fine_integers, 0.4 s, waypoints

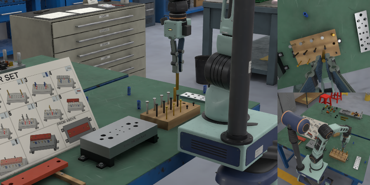R 345 -188 1017, 0 -1 -100, 0 -100 1, 11. Base. Camera -624 1220 1484, 60 -73 -32, -77 -63 -1
34507,-18757,101659,31300,-21,-3,1053,0,0,0

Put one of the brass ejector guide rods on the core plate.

33719,-4287,102075,31378,-24,-82,0,14,14,0
